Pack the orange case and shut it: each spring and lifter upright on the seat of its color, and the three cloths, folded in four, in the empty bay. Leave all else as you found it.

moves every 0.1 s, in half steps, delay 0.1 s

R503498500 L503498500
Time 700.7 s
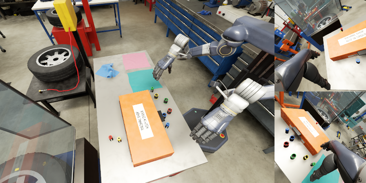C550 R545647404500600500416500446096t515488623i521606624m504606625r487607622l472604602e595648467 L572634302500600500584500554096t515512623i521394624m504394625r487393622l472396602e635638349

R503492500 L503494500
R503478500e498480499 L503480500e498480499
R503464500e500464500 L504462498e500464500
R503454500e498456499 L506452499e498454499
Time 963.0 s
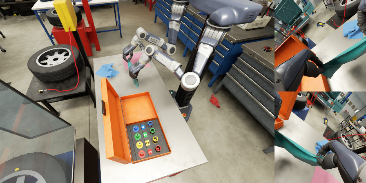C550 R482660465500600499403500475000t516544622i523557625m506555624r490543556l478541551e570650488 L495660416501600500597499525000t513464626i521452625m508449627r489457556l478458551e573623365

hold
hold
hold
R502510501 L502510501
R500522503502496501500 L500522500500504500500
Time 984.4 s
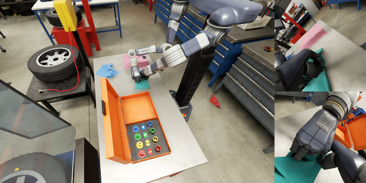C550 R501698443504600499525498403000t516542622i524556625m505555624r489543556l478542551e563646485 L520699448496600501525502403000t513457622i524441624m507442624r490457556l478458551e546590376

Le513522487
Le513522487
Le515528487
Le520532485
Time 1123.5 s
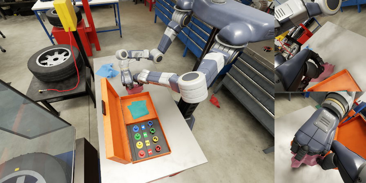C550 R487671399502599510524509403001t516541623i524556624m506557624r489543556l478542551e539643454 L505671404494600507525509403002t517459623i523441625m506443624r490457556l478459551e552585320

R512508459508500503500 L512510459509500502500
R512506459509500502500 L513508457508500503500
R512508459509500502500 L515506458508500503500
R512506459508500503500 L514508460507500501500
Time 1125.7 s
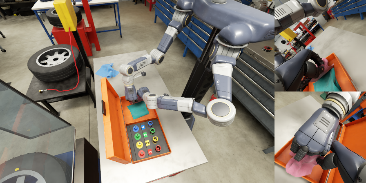C550 R493677376497596526524526406001t516541623i524556624m506557624r489543556l478542551e537634441 L511677381490596524524526406002t517459623i523441625m506443624r490457556l478459551e580605307

R505502494503500500500 L505504491502500501500e514518501
R507506485504500501500 L508508483503500502500e520518500
R508510476504500501500 L507510478505500504500
R510512475506500502500 L508512476506500502500
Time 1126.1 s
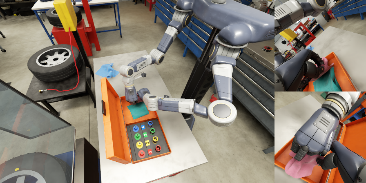C550 R493678374498596528524528407001t516541623i524556624m506557624r489543556l478542551e536633439 L512678379489596525524527407002t517459623i523441625m506443624r490457556l478459551e583608307

R511514476506500502500 L510516475506500502500
R508514476504500501500 L508516476506500502500
R507516478504500501500 L508518476504500501500
R507518478 L507520478
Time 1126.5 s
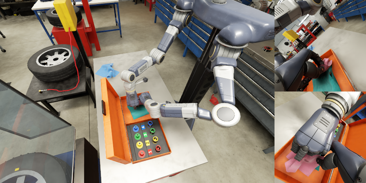C550 R495681368497595532524532408001t516541623i524556624m506556624r489543556l478542551e536629434 L513681373487595530523532408002t517459623i523441625m506443624r490457556l478459551e589612307

R509520479502500501500 L507520478502500501500
R509518482 L508518481
R507516485 L507516485
R504512488 L506514489
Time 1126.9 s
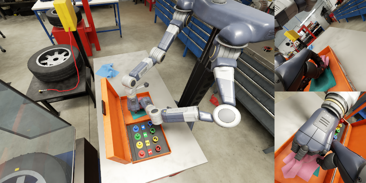C550 R496686363497594535523534409001t516541623i524556624m506556624r489543556l478542551e535624430 L514686368486594532523534409002t517459623i523441625m506443624r490457556l478459551e592616308

R505508494 L503510492
R504504498 L502506497
hold
hold
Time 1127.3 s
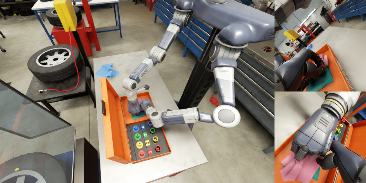C550 R497688361496594534523534409001t516541623i524556624m506556624r489543556l478542551e535621427 L515688365487594532523534409002t517459623i523441625m506443624r490457556l478459551e592617309

L502498501
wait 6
R503498502
R502498501
R502498501t501514494i498492497m500493497r500499502l500499501 L502498501501500498500t500486495i499509497m500508497r500501502l500500501
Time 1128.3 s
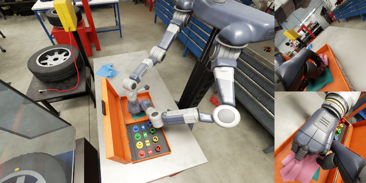C550 R497688361496594534523534409001t516541623i524556624m506556624r489543556l478542551e535621427 L515688365487594532523534409002t517459623i523441625m506443624r490457556l478459551e592617309

Rt500502499i499500500m501500500r501496504l501499502 L503498500t499499500i500503499m500501500r500501503l501502505
R503498502t499493501i500504501m500504501r501498508l501498507 Lt498507502i501498500m500497501r500502508
R504498501t499490502i501506501m500506501r500499507 Lt498509501i501496500m500495500r500502507l501502507
R504496501t499488502i501508501m500508501r500500505l500499505 L502498501t498511501i501494500m500493500
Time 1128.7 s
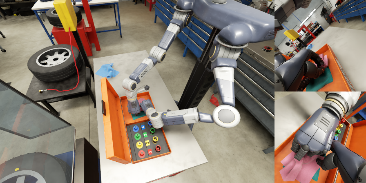C550 R497689360496594534523534409006t516538623i523559625m506559625r490540562l479540555e535620427 L515688365487594532523534409006t516463624i523441625m506442625r490459562l479461556e592617309

R503496500t500493501i500505500m500505500 L503498500t499506500i500497500m500496500r500501503
R503494500497500500500t500495500i500504500m500505500r500500502l500500501 L504496498498500499500t500505500i500496500m500495500
R504492498494500501500r500500501 L502494497496502499500i500496500r500500501
R504490498493500499500t500496500i500504500m500504500l501500501 L502490497493500499500t500504500i500495500m500495500
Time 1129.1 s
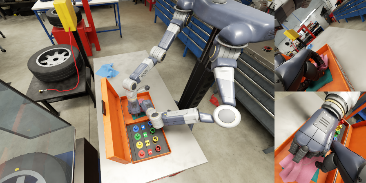C550 R497688359496594533523533409022t515528624i524565625m506566625r490540566l478539559e535620427 L516688364488594531523534409021t515471624i524436625m506435625r490460566l479461559e592616308

R504486498494500498500 L504486495491500498500t500504500i500496500
R505476497488500496500t500495500i500505500m500505500 L505478494490500497500t500505500i500495500m500495500
R504464495482500496500m500503500 L502470494485500496500
R501456506481502495500t500495500i500504500m500504500 L505460494481500495500t500505500i500496500m500496500
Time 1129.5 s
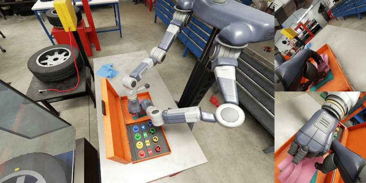C550 R498684357498597526524525406031t515524624i524570625m506570625r490540566l479539559e536623429 L516685362489596525524527407031t515476624i524430625m506430625r490460566l479461560e592611306

R496450518481504495500i500503500m500503500 L508454493481498495500i500497500m500497500
R494448531481506495500 L513448493481494495500
R492448539482508496500 L519444489482492494500
R492454539485508496500i500501500 L520448488484492495500
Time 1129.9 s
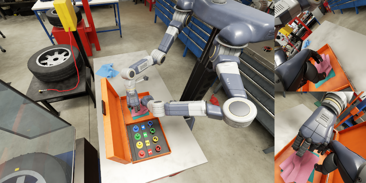C550 R497674361501599511521511403038t515520624i524573625m506574625r490540566l479539559e538631435 L518674360493599510527512404038t514480624i524426625m507426625r490460566l479461560e590597302

R493460535487506497500 L517456488485492496500
R495470526490504497500 L512468491490494497500
R496480518494504498500 L509478495492496497500
R498490509 L504488498
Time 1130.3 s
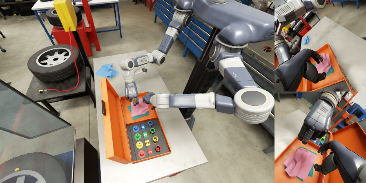C550 R495666367504600502517501401039t515520624i524574625m506574625r490540566l479539559e539636441 L521666356496600500532502405039t514480624i524426625m507426625r490460566l479461560e591583300

L502494501
hold
R503498502
B500499500
B499494500
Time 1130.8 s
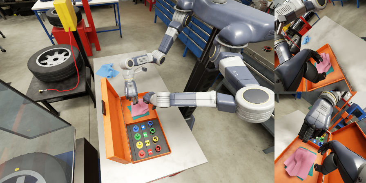C550 R495665367504600502516501401039t515520624i524574625m506574625r490540566l479539559e539637441 L521665356496600499533500406039t514480624i524426625m507426625r490460566l479461560e591581300

B497485500
B496473500
B494463500
B493454500
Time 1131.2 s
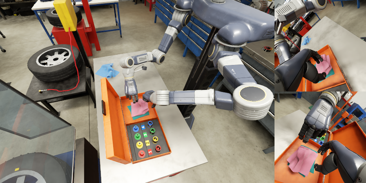C550 R495665373504600502516502401039t515520624i524574625m506574625r490540566l479539559e539637448 L521665361496600500533501406039t514480624i524426625m507426625r490460566l479461560e590580307

B491446500
B491441500
B490437500
B490435500
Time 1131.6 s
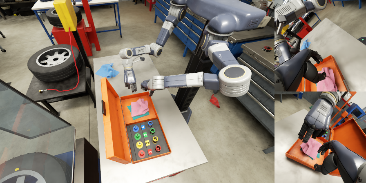C550 R492665397504600502516501401039t515520624i524574625m506574625r490540566l479539559e537637471 L519665385496600499533500406039t514480624i524426625m507426625r490460566l479461560e588580329

B489435500
B490437500
B490441500
B491446500
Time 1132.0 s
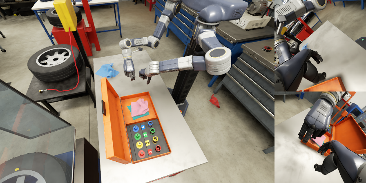C550 R490665426504600502516501401039t515520624i524574625m506574625r490540566l479539559e534637499 L516665414496600499533500406039t514480624i524426625m507426625r490460566l479461560e586581358

B492454500
B494462500
B496472500
R502500497500500500500 B498482500
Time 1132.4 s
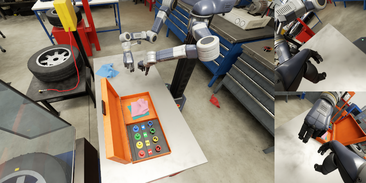C550 R488665447504600501516501401039t515520624i524574625m506574625r490540566l479539559e532637520 L515665436496600499533500406039t514480624i524426625m507426625r490460566l479461560e584581379

hold
hold
hold
hold
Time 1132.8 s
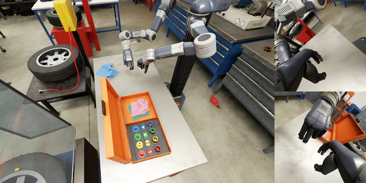C550 R487665451504600501516500401039t515520624i524574625m506574625r490540566l479539559e532637525 L514665440496600499533500406039t514480624i524426625m507426625r490460566l479461560e584581384

hold
hold
hold
hold
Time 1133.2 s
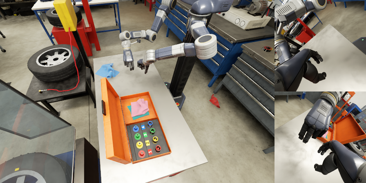C550 R488665451504600501516501401039t515520624i524574625m506574625r490540566l479539559e532637525 L514665439496600499533501406039t514480624i524426625m507426625r490460566l479461560e584581384

hold
hold
R496498518500502500500 L490494510503496505500i500499500m500499500
R487498536499506502500 L474490520510492510500t501501500
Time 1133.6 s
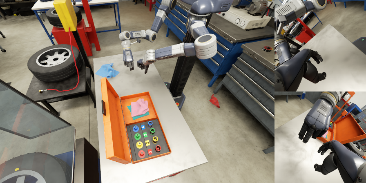C550 R488665451504600502516501401039t515520624i524574625m506574625r490540566l479539559e532637525 L514665439496600499533501406039t514480624i524426625m507426625r490460566l479461560e584581384

R479500552499510502500 L462486529515488517500
R474500563499512502500 L454484533520484520500
R472498565499512502500 L450482535520482523500t500501500
R472498565498512503500 L449484533520482523500
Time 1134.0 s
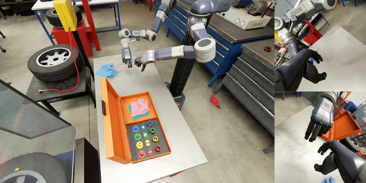C550 R483665461503600500510500400039t515520624i524574625m506574625r490540566l479539559e533640530 L506663445485598509540515410040t515481624i524425625m507425625r490460566l479461560e585587384

R472498565498512503500 L449484533520482520500
R474500566499512502500 L449486533520480520500
R471498566499512502500 L450488532519476518500
R472500565500512503500t500499500 L451490530517474514500
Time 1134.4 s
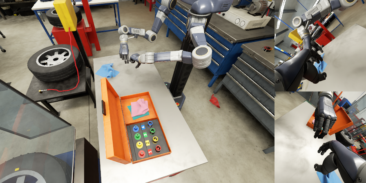C550 R477665474501600499500499400039t515520624i524574625m506574625r490540566l479539559e534644536 L493659452467592520548535420041t515481624i524425625m507425625r490460566l479461560e585598385

R472498562500514503500 L451492530516474512500
R472500562500518500500m500501500 L454494530516472512500
R470498561500524500500 L455496525517470511500
R470500558500526500500i500501500 L457498525515470507500
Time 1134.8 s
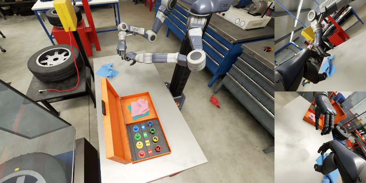C550 R470665488500600498489498401040t515519624i524574625m506574625r490540566l479539559e534646541 L482658458455586524559549436041t515481624i524425625m507425625r490460566l479461560e581605388

R468498557500526500500 L459502524513470503500
R467498558500526500500t500499500 L461504520511468499500
R470500555500526500500 L465508519510468497500e422458518
R469502552500526500500 L469510517508468496500
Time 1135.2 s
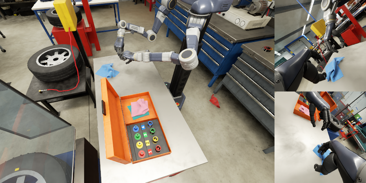C550 R463665500500600498470498405041t515519624i524575625m506575625r490540566l479539559e535647544 L472658463448583521571556457041t515481624i524425625m507425625r490460566l479461560e570602390

R470502548502526501500 L473512512507468491500
R472502542502526501500 L477514510505470487500
R473504537500528500500 L483518509504472482500
R474506533500528500500 L487520510503472480500
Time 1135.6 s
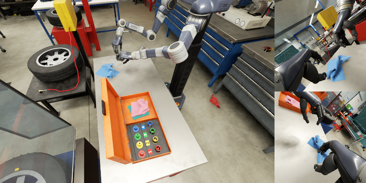C550 R456666510499600499451498413042t515518624i524575625m506575625r490540566l479539559e535647546 L465661465449585514582553478041t515481624i524425625m507425625r490460566l479461560e555595396

R475506529500526500500 L491522508502472478500e441466543
R476506527500526500500 L494524508502474478500
R475508526500526503500 L494522508500478474500
R474514523502526501500 L497522508498482470500
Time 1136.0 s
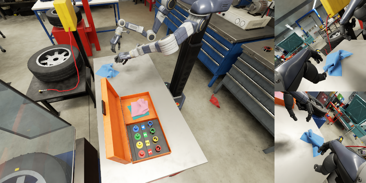C550 R450667517500600498434498425042t515518624i524575625m506575625r490540566l479539559e535648547 L463667467461592507592539497041t515481624i524425625m507425625r490460566l479461560e543589405

R474516517500526500500 L499524507496484469500
R477518510500526500500 L502524507498484470500
R482522501502524501500 L502520507498486473500
R488524493502520501500 L502518507497488478500e482500526
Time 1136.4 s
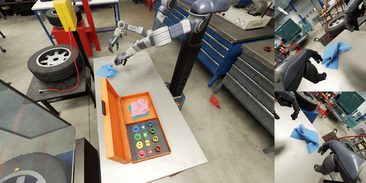C550 R444671521499600499421499439042t515518624i524575625m506575625r490540566l479539559e535648546 L463672468482598501598518509041t515481624i524425625m507425625r490460566l479461560e534583415

R493518489499514502500 L503514505498492483500e489512517
R495512491499510502500 L505510504500494487500
R498506496
L503500500
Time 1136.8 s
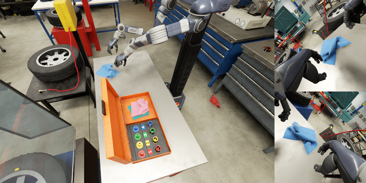C550 R441675519498600499414498449042t515518624i524575625m506575625r490540566l479539559e536648545 L464676469496600500599504516041t515481624i524425625m507425625r490460566l479461560e531583419

hold
R503498500
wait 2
R501498498 L501498498
R502498497
hold
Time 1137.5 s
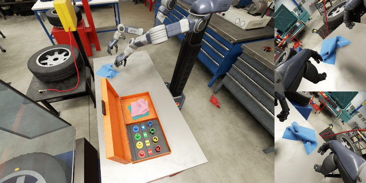C550 R441676519498600499414498449042t515518624i524575625m506575625r490540566l479539559e536648545 L464676469496600500599504516041t515481624i524425625m507425625r490460566l479461560e531583419

hold
L503500500
hold
R500504497
R496510489500496500500 L503498500
R490516480500490500500t500501500i500499500
